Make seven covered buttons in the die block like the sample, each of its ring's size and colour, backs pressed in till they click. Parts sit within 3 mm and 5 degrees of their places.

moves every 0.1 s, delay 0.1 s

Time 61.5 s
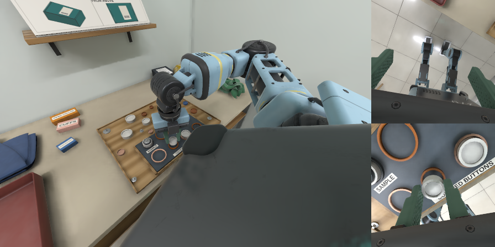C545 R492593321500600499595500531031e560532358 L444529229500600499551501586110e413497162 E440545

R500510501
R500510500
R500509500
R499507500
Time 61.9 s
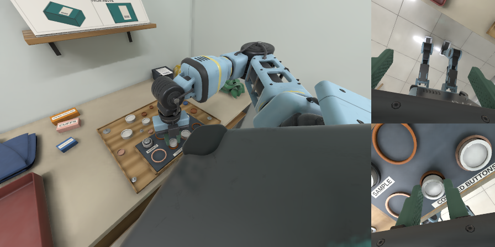C545 R492597322500600499595500531031e560533358 L444529229500600499551501586110e413497162 E440545

R499504500
hold
R500500500501500500510
R500500500501500500509
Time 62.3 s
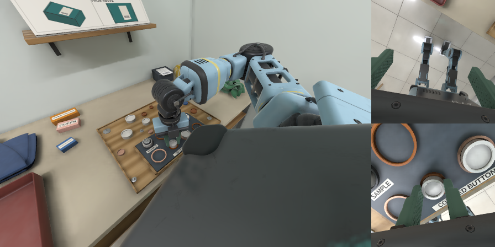C545 R492599322500600500595500531031e560534358 L444529229500600499551501586110e413497162 E440545

R500500500500500500500
hold
R501499500
R500494500
R498486501e499492499
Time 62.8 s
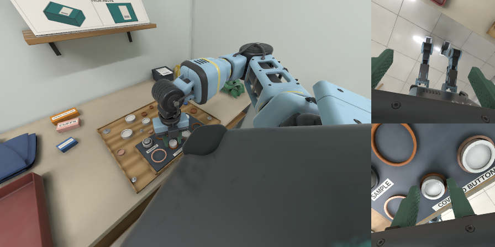C545 R492598322500600500595500531040e560534358 L444529229500600499551501586110e413497162 E440545

R488479504e490486499
R475476507e478486500
R462484511e466490500
R452494514500500500517e458491499
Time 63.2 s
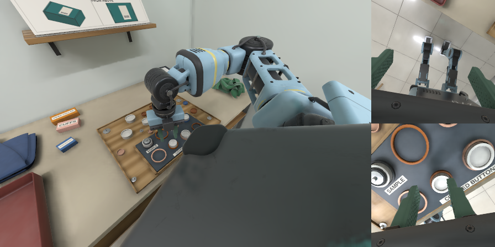C545 R486590323500600500595500531040e555529358 L444529229500600499551501586110e413497162 E440545

R449499515e456494497
R449499515e458495495
R449500514e459497493
R450500514e457499490
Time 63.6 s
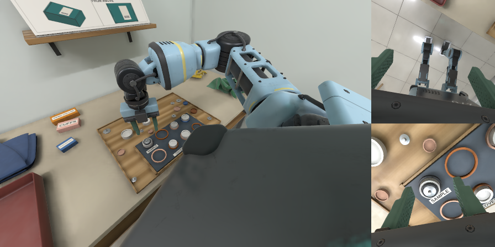C545 R464589330501600500595499531057e536526357 L444529229500600499551501586110e413497162 E440545

R452503514e460502489
R458506513e466504489
R471509509500500501500e477505492
R486512504e488506496
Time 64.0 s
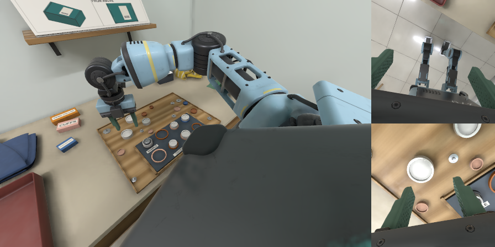C545 R444590336501600500595500531057e519526352 L444529229500600499551501586110e414496162 E440545

R495507502
R500503501
hold
hold
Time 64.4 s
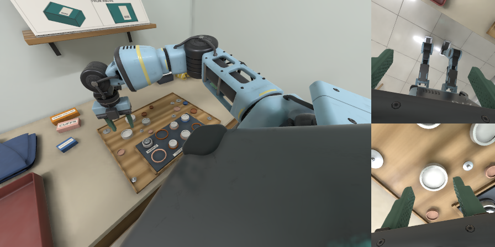C545 R440593337500600500595500531057e516528351 L444529229500600499551501586110e413497162 E440545

R500505500
R500511500
R500517500
R500519500
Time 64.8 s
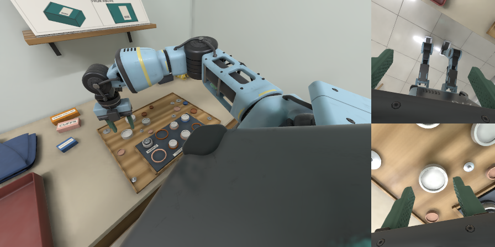C545 R440595337500600500595500531057e515529351 L444529229500600499551501586110e413497162 E440545

R500515500
R500509500
hold
R500501500
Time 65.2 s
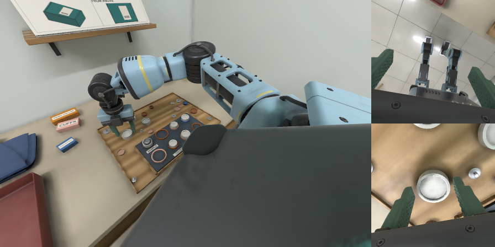C545 R440602337500600500595500531057e515532351 L444529229500600499551501586110e413497162 E440545

R500500500500500500486
hold
hold
hold
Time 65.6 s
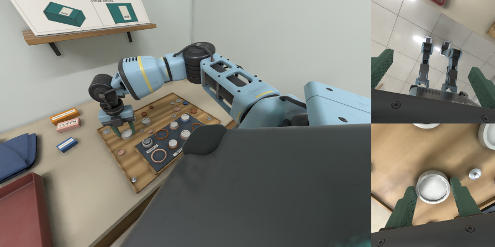C545 R440602337500600500595500531046e515532351 L444529229500600499551501586110e413497162 E440545

R500499500
R500493500500500500496
R501486500
R506475496
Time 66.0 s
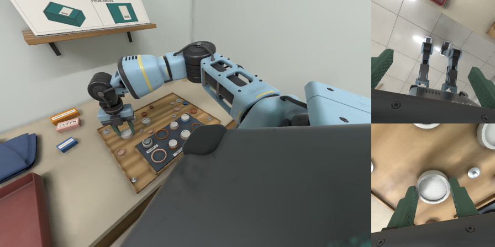C545 R440600337500600500595500531046e515532351 L444529229500600499551501586110e413497162 E440545

R513468491
R525475483e519484505
R536488475
R542496471
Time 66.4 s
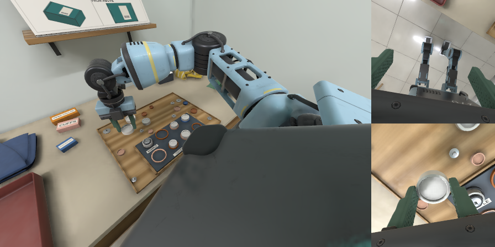C545 R448589331499600500595500531046e521526353 L444529229500600499551501586110e413496162 E440545

R543499470
R543501470
R542502471e522499504
R538505473e519497503
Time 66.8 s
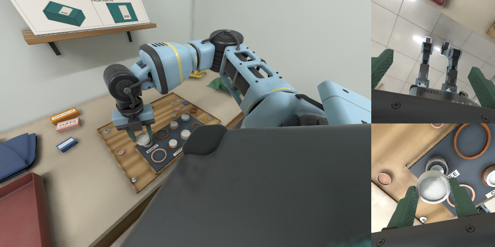C545 R467588318499600500595501531046e533525356 L444529229500600499551501586110e413496162 E440545

R534508476
R522511485500500499500
R508512494
R502508498
